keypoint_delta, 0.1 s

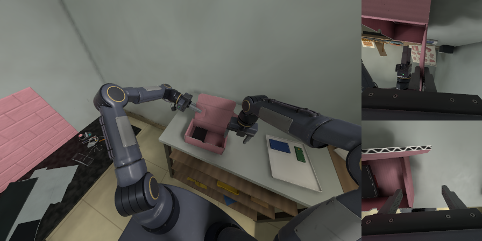R 275 515 340, 0 100 1, 92 0 -39, 84. L 107 463 492, 87 27 -41, 41 4 91, 7. Base. Camera 617, 0 75 67, 100 0 0

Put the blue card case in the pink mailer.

R555503486506499511495499488 L500500500498499496502500504
